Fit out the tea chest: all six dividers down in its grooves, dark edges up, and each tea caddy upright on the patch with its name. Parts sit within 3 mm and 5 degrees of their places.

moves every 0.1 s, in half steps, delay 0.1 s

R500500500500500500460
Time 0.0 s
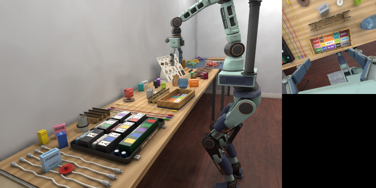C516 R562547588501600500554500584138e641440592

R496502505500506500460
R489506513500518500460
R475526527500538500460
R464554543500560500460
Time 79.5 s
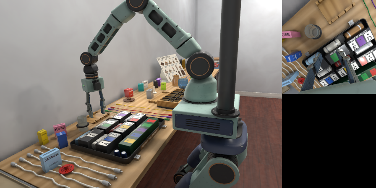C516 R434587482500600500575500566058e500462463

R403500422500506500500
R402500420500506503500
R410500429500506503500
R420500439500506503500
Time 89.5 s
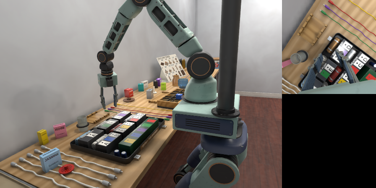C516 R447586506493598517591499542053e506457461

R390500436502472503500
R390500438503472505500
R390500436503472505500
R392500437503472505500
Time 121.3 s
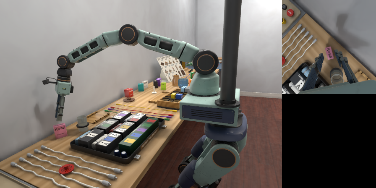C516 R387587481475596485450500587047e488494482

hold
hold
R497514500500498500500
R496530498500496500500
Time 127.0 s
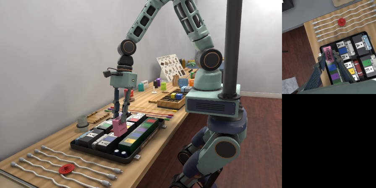C516 R475574432484596475416500554027e541447481

B500469500
B500468500
B500467500
B500467500
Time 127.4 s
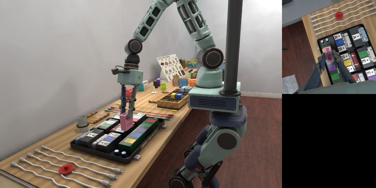C516 R480574443484596475416500554027e547447493

B500466500
B500464500
B500462500
B500462501
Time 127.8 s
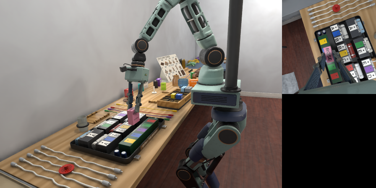C516 R489574458484596475416500554027e554447506

B500462501
B500461500
B500461500
B500460500
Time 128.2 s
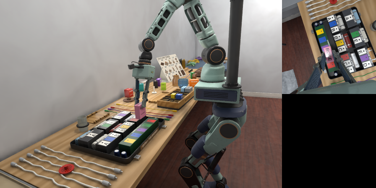C516 R495574471484596475416500554027e562447521

B500459500
B500459500
B500459501
B500460501
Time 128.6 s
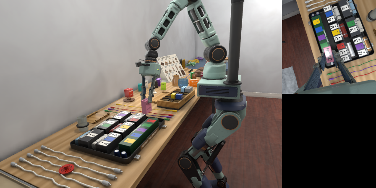C516 R505574489484595475416500554027e570447536

B500460500
B500460500
B500460500
B500461500
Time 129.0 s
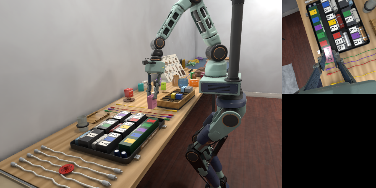C516 R513574504484596475416500554027e578447552

B500461500
B500462500
B500463500
B500463501
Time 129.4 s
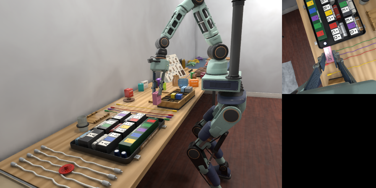C516 R521574519484596475416500554027e586447567

B500464501
B500465500
B500466500
B500468500
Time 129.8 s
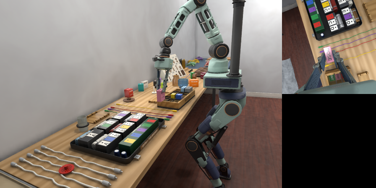C516 R528574533484595475416500554027e593447581

B500469500
B500471500
B500472500
B500473500
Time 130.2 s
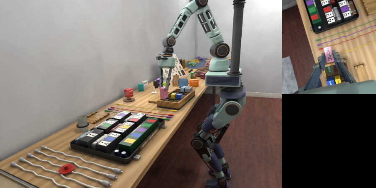C516 R534574544484595475416500554027e600447593

B500475500
B500477501
B500479501
B500480500
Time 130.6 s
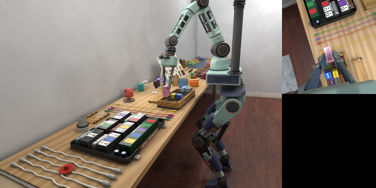C516 R539574553484595475416500554027e605447603

B500482500
B500484500
B500486500
B500488500
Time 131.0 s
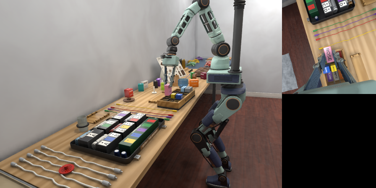C516 R542574560484595475416500554027e608447610

B500490500
B500492500
B500494500
B500497500
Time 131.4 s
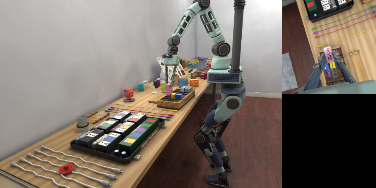C516 R545574564484595475416500554027e611447614

hold
hold
R510492507500502500500
R516492513
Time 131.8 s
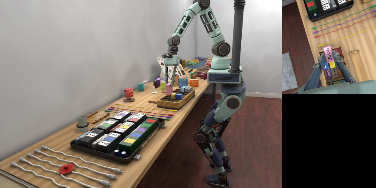C516 R545574564484596475416500554027e611447615

R514524510503502500500
R505562504
R501570502
R501558502
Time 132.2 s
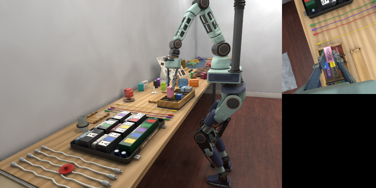C516 R547581566484596477416499555027e609448614

R500546500
R500542500
R500540500
R500536500
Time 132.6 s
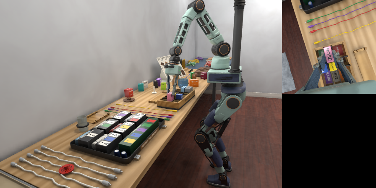C516 R548592566484596477416499555027e601452612

R500524500
R500514500500500500511
R503506500
hold
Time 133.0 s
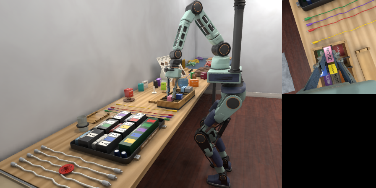C516 R548596566483596476417499555030e597455611

hold
R500496500
R500482500
R500464500
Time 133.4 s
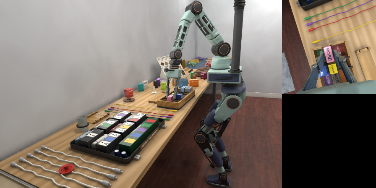C516 R548596566484596477416499555039e597455611

R502436506
R506420518500502500540
R519438548502504499540
R532468580502506496540
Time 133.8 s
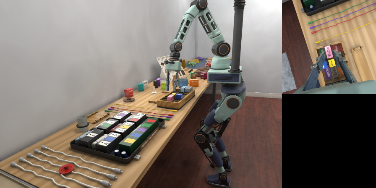C516 R549582569483596477417499556040e607449614

R544490611502510496540
R555498633503512498532
R562502642505512497500
R565502643505512494500
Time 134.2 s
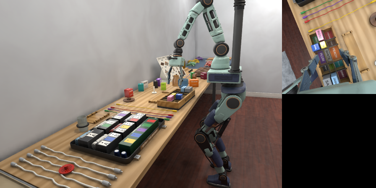C516 R559580594483596480421499562088e620443623

R566502642505512494500
R567500639507512495500
R571500641507514495500
R570500639505514494500
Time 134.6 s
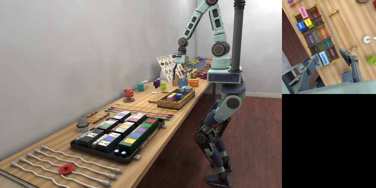C516 R574580624484597484427499569088e633440628

R572502640505512494500
R576502642507512493500
R578500638507512493500
R577500636507512493500
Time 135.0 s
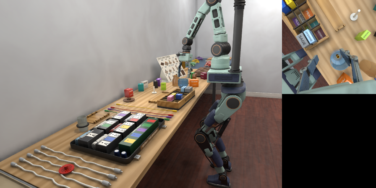C516 R590580654486598488434500575088e639439631

R580502637507514493500
R582502636505514494500
R584500636505512494500
R584500636507512493500
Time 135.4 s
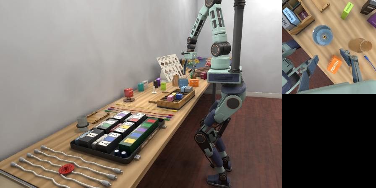C516 R605580679488599491441500581088e641441640

R587502632506512491500e498520560
R588502631504514492500e499524564
R588500631505514494500
R592500633505512494500
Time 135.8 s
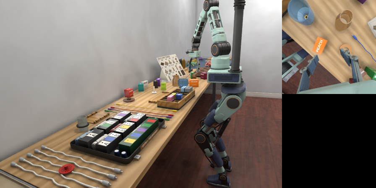C516 R626580711492600495450500587088e642445653

R592502626504512492500
R593502628504512492500
R592500623505512494500
R594502622505514494500
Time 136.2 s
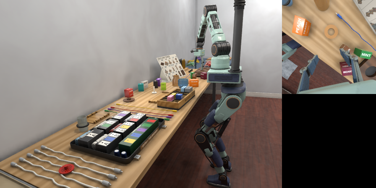C516 R646580738495600497458501591088e646454670

R590514613505512494500
R579526601505510494500
R559534573504508495500
R535536546
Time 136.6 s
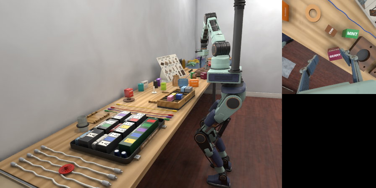C516 R663583758499600499465501594088e652467685

R513524522503502498500
hold
hold
hold
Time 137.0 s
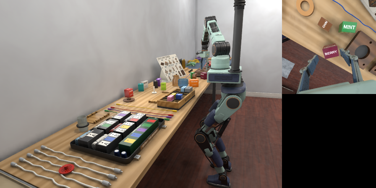C516 R668588765500600500468500595088e654474690

R503516508
R506532515500502500500
R506546513
R503548505
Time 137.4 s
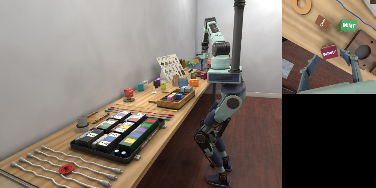C516 R669592767500600500468500595088e654476692

R500538500
R497526500500500500475
R498514501
hold
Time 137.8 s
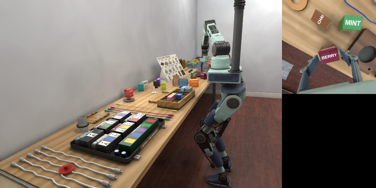C516 R669599767500600500468500595087e655481695

hold
hold
hold
R502496499502500499493
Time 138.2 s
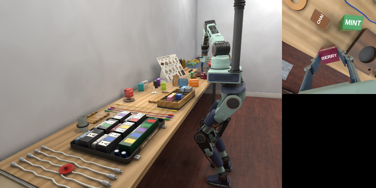C516 R669600767500600500468500595069e655481696

R500482500500500500504
R500462500
R500432500
R499406496500502500500e490454468
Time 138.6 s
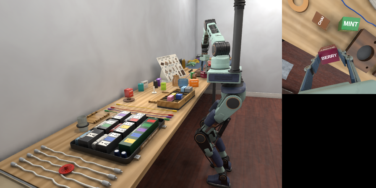C516 R669595767500600500468500595069e655479694

R488392484500504500500e482442457
R475398464500506500500
R459420439500510500500
R444450417500514500500
